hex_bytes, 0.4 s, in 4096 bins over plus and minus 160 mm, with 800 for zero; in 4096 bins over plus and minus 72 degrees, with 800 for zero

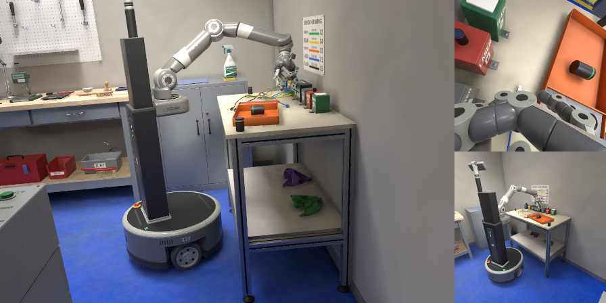R 289 306 2036, -8 82 -57, -94 -25 -23, 16, tips 0 -17 167, 30 -53 61, 0 23 178, -30 -54 60. Base. Camera 1274, -2 30 95, 100 8 0

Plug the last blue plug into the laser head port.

5B87287FB73F84893AE56800800800800800800800800800800800800800800800
